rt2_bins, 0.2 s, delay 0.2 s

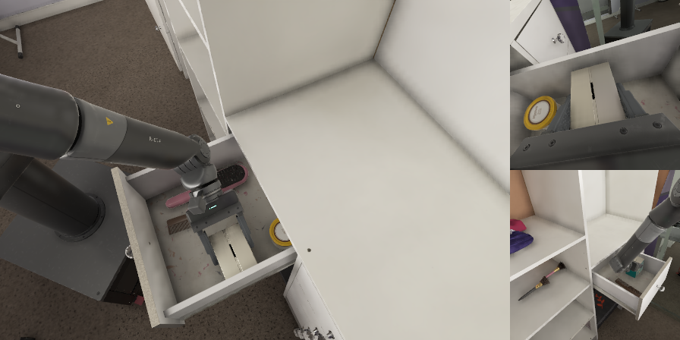R 691 6 708, 61 -60 -53, -70 -71 -1, 72. Camera 815 -102 1336, -20 43 -88, 94 34 -5

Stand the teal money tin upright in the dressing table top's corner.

0 128 132 140 128 128 129 112
